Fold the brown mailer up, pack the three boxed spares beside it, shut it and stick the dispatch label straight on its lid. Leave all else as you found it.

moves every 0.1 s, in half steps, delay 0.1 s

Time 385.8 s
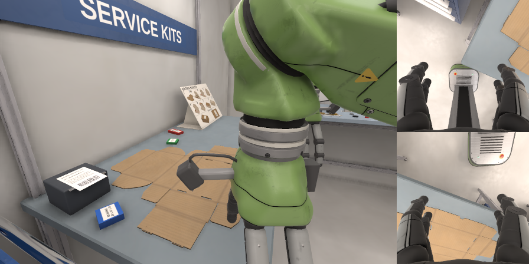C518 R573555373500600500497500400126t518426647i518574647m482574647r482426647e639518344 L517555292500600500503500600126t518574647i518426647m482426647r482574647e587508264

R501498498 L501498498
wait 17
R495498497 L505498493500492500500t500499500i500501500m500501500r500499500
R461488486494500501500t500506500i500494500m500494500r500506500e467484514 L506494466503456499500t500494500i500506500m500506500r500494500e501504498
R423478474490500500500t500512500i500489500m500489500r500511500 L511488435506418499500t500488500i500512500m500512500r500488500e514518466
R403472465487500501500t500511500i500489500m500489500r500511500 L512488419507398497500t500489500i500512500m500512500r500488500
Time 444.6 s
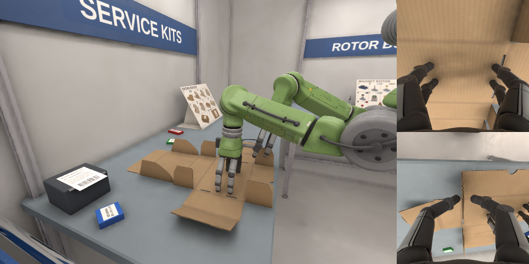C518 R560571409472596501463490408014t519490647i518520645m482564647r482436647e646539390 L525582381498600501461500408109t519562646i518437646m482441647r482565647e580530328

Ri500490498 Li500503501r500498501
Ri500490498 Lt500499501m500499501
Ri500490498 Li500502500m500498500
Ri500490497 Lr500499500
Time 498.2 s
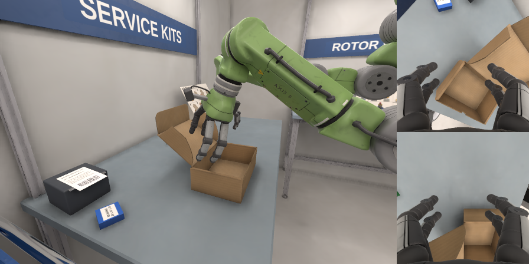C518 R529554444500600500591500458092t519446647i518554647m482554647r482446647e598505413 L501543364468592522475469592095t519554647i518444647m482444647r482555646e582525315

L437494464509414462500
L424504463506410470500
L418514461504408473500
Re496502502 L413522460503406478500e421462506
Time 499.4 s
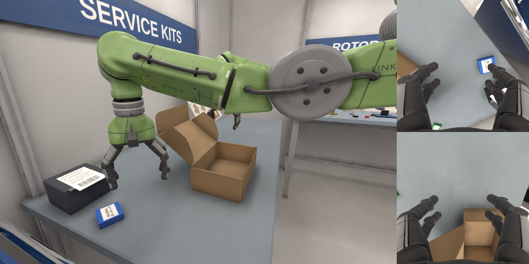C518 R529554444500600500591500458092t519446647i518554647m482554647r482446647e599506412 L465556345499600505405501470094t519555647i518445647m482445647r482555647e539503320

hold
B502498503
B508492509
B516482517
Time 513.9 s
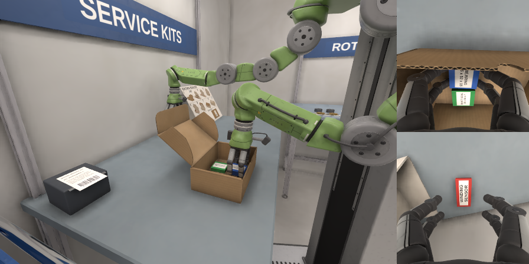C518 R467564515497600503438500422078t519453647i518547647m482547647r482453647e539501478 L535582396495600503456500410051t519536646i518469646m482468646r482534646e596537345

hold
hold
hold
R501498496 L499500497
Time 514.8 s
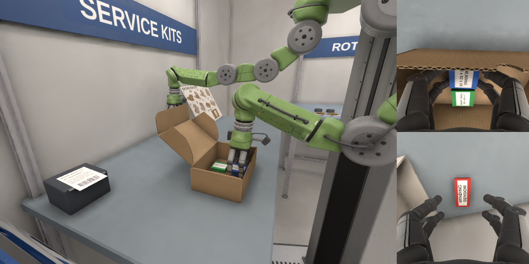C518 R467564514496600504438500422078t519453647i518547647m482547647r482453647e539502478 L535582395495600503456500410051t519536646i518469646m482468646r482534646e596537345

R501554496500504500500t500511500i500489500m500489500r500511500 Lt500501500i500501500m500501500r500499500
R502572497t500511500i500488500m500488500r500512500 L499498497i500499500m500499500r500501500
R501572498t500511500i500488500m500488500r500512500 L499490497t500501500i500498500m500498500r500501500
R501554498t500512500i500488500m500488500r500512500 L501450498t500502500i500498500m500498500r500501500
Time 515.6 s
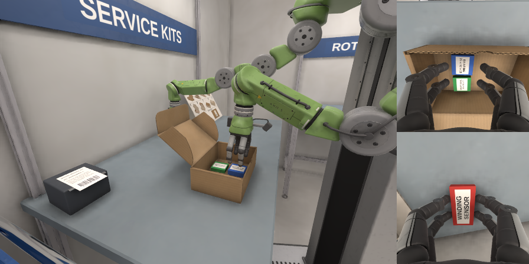C518 R467583514496600503437500423044t519470647i518530646m482530646r482470646e537506478 L534567393496600503453500412060t519541646i518464646m482463647r482539647e595530347

Rt500504499i500494499m500494499r500506499 L448456423493534503500e486462507
Rt500510497i500485496m500487496r500514496 L443462420493538507500e483482508
Rt500515496i500479494m500480494r500521494 L440462421492542512500e478494507
Rr500520494 L439462422490544515500e478498504
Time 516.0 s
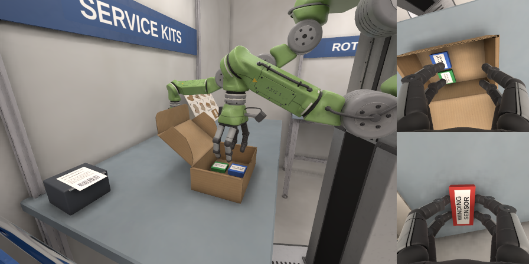C518 R466583514496600503437500423041t518471646i518528646m482528646r482471646e537505478 L523557378496600500434497425069t519543646i518458646m482458646r482542647e592522348

L438460424489548517500e475502505
L439460427488554518500
L435460429485560519500
L432460432480568518500
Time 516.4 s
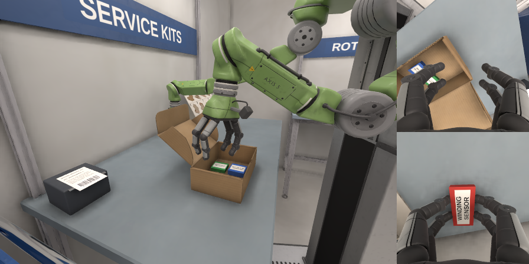C518 R466583514496600503437500423039t518472646i518528646m482527646r482472646e537506478 L510549362484599497413485454069t519543646i518458646m482458646r482542647e587521348

L431462434477576516500
L432468444475586512500
L437476457472594505500
L445490477473598496500
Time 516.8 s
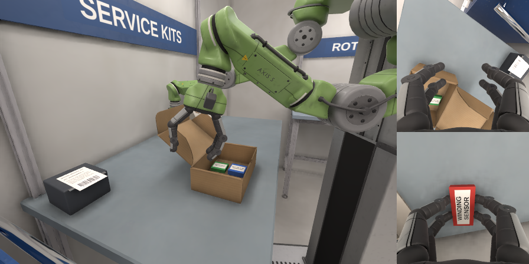C518 R466583514496600503437500423039t518472646i518528646m482527646r482472646e537506478 L495541349473596495404473510069t519543646i518458646m482458646r482542647e580518348

L457504495476596489500
L470522511480590479500
L483538525488582472500
L495556535495572468500
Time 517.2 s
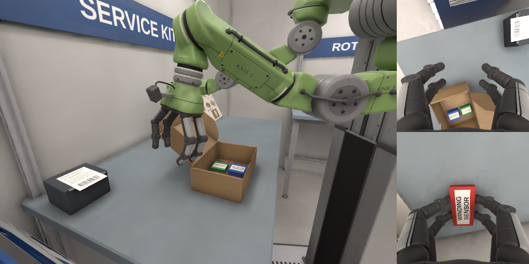C518 R466583514496600504437500423039t518472646i518527646m482527646r482472646e537506478 L485542347479598497433488573069t519543646i518458646m482458646r482542647e569512347

L504564537500558468500
L506542523502534479500
hold
hold
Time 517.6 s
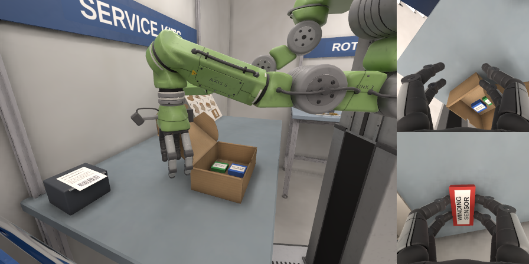C518 R466583514496600504437500423039t518472646i518527646m482527646r482472646e538506478 L485554354501600500468501595069t519543646i518458646m482458646r482542647e560508349

L503498499
hold
hold
hold
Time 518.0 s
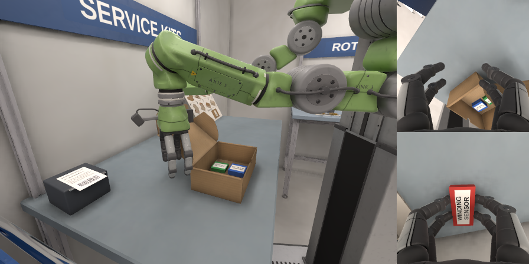C518 R466583514496600503437500423039t518472646i518527646m482527646r482472646e538506478 L485554354500600500468500595069t519543646i518458646m482458646r482542647e560508349

R506496499
hold
hold
hold
R507464490499498502500e497498501 L498500492500474500500t500502500i500497500m500497500r500503500e488516499
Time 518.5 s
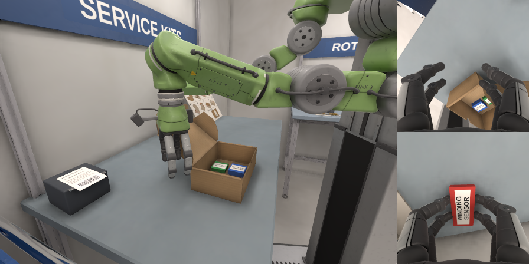C518 R467583514496600504437500423039t518472646i518528646m482527646r482472646e538507478 L485554354500600500468500595069t519543646i518458646m482458646r482542647e560508349

R511430476499496504500 L493500486500448500500t500508500i500491500m500492500r500508500
R521412459500490507500 L491498482500436500500t500513500i500486500m500486500r500514500
R531414441500486507500 L494498481500436500500t500513500i500487500m500487500r500513500
R533416430500484510500 L491496482499436502500
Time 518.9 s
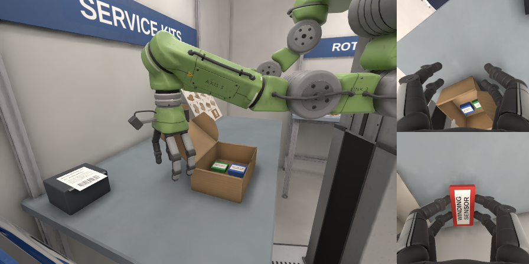C518 R468571510493600503440498420039t518472646i518528646m482527646r482472646e543511474 L483554352501600500441500580084t519550646i518450646m482451647r482550647e558511348

R536424425500480510500 L490500483499436502500
R536430423499478512500 L491500484500436500500
R537434421501476513500e521506480 L491498484500442500500e487500494
R539436418501472513500 L497498491500464500500
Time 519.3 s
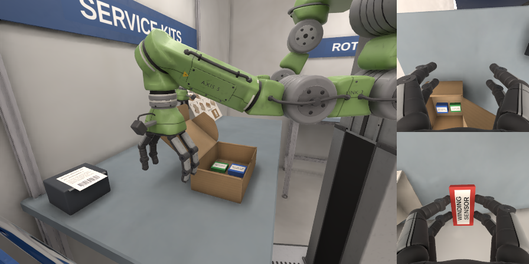C518 R475554495483598502452494413039t518472646i518527646m482527646r482472646e554516466 L481554349501600500410501544100t519558646i518442646m482442647r482558647e555513347

R540438416503470514500 L499498497
R543440416503468514500 L503500499499498502500
R543442413504466515500
R543446413506464516500
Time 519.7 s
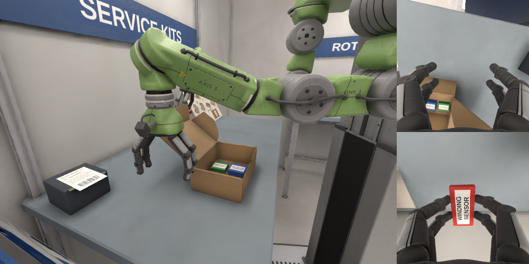C518 R483541477472596500472492404039t518472646i518527646m482527646r482472646e565519457 L480554348501600500404501528100t519558646i518442646m482442647r482558647e554513347

R543448413506462516500
R544450411509458516500
R545452409510454517500
R546456408513450516500
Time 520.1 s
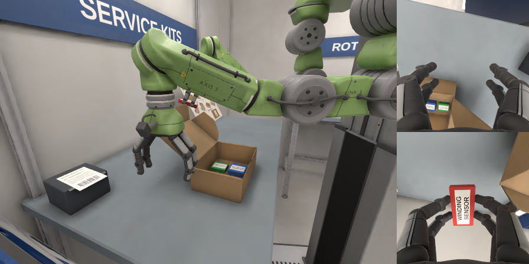C518 R492530459460592496501496400039t518472646i518527646m482527646r482472646e576521450 L480554348500600500404500528100t519558646i518442646m482442647r482558647e554513347

R547462406516444516500
R547476403520438514500
R545490402523436509500
R542510403523436501500e521508483
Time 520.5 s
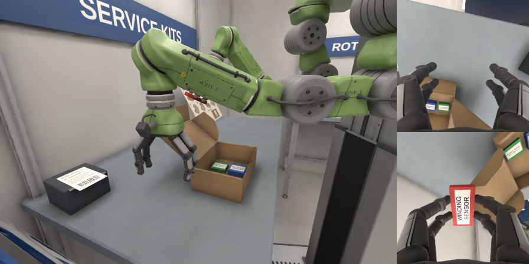C518 R501522439452587489539510409039t518472646i518527646m482527646r482472646e587521445 L480554348500600500404500528100t519558646i518442646m482442647r482558647e554513347

R535528406522442496500e508510484
R530544409518452488500
R526554412515460481500
R524562415513470477500
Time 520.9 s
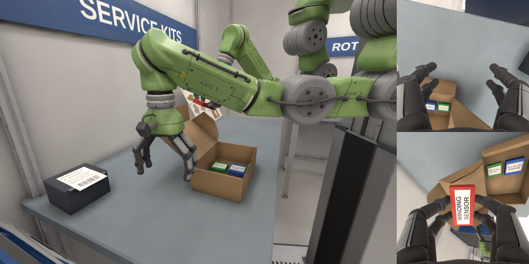C518 R509528418460590485573522435039t518472646i518527646m482527646r482472646e590522441 L480554348500600500404500528100t519558646i518442646m482442647r482558647e554513347

R523564416510478478500
R522566418509484480500
R521570420507488478500
R519572423506492477500
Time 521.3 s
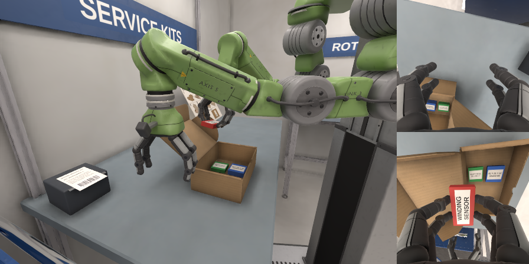C518 R514542400477597489586514451039t518472646i518527646m482527646r482472646e587522436 L480554348500600500404500528100t519558646i518442646m482442647r482558647e554514347

R517574425505496479500
R516578431505498482500t500512497i499481494m499481494r499519494
R515586440505500486500i499481494m499481494r499519494e481522470
R511594462503500492500i499481494m499481494r499519494
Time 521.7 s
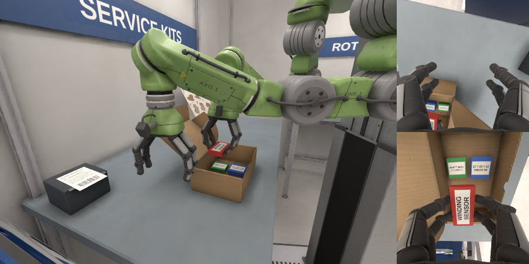C518 R518558384493600494590503456039t518472646i518527646m482527646r482472646e581524429 L480554348500600500404500528100t519558646i518442646m482442647r482558647e554514347

R507598483501500496500i499481495m499481495r499519494
R505582496i499481495m499481495r499519494 L503496502
R502556501i499481495m499481495r499519494
R501528503i499481494m499481494r499519494
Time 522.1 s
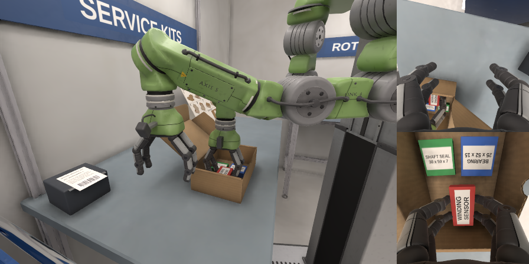C518 R520578379499600497590500456039t518472646i518527646m482527646r482472646e581532426 L480554347500600500404500528100t519558646i518442646m482442647r482558647e554514347

Ri499481494m499481494r499519494
Ri499481494m499481494r499519494
R502498501499502502500i499481494m499481494r499519494
Ri499481494m499482494r499519494
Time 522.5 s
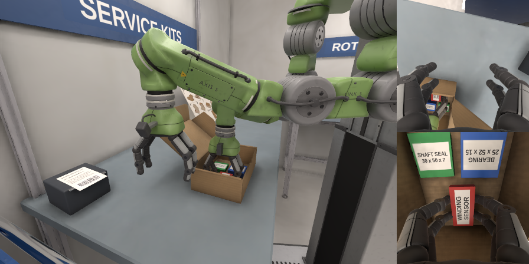C518 R519582379498600496590500456039t518472646i518527646m482527646r482472646e581533427 L480554347500600500404500528100t519558646i518442646m482442647r482558647e554514347

Ri499481495m499482495r499519494
Ri498481495m499482495r499519494
Ri498481495m498482495r498519494
R502500504i498481494m498482494r498519494 L503498502
Ri498481494m498482495r498519494 L504496505
Ri498481494m498482495r498519494
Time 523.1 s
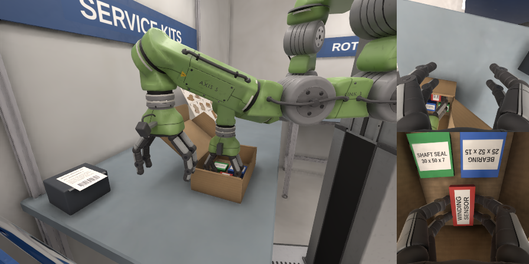C518 R519582379498600495589500455039t518472646i518527646m482527646r482472646e582534427 L480554348500600500404500528100t519558646i518442646m482442647r482558647e554514347

Ri498481494m498482494r498519494 L503498502
Ri498481494m498482494r498519494
Ri498481494m498482494r498519494
Rt500506499i499490498m499491498r499510498 L501486506507500500500
